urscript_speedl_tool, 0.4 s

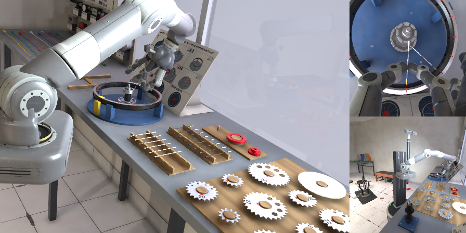R -49 456 1399, -40 91 -9, -53 -15 83, 0, tips 0 -12 176, 30 106 170, 0 8 179, -30 106 170. Base. Camera 552, 6 38 92, 99 -15 0

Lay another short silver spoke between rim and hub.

speedl(in_tool([-0.008, -0.002, 0.011, -0.01, 0.01, 0.00]), a=5)
rq_move(255)
set_thumb([0.000, 0.000, 0.000])
set_index([0.000, 0.000, 0.000])
set_middle([0.000, 0.000, 0.000])
set_ring([0.000, 0.000, 0.000])
set_base([0.000, 0.000, 0.000])
